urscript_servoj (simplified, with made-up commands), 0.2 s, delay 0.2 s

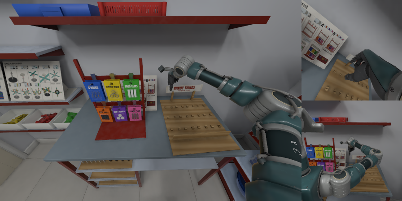R joints 95 49 -86 85 62 -66 48, 697 -236 282, 13 1 -99, 99 -12 13, 29, tips 15 18 127, 17 79 129, 5 46 97, -10 40 66, -21 39 59. Torso joints 753. Base. Camera 139 -18 626, 77 -12 -63, -16 -99 0
servoj([1.6599, 0.8534, -1.4943, 1.4834, 1.0801, -1.1472, 0.8362])
rq_move(177)
set_thumb([0.015, 0.018, 0.127])
set_index([0.017, 0.079, 0.129])
set_middle([0.005, 0.046, 0.097])
set_ring([-0.010, 0.040, 0.066])
set_little([-0.021, 0.039, 0.059])
set_torso([0.753])
set_base([0.000, 0.000, 0.0000])

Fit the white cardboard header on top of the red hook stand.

rq_move(0)
set_thumb([0.015, -0.012, 0.122])
set_index([0.024, 0.106, 0.125])
set_middle([0.006, 0.106, 0.125])
set_ring([-0.010, 0.040, 0.065])
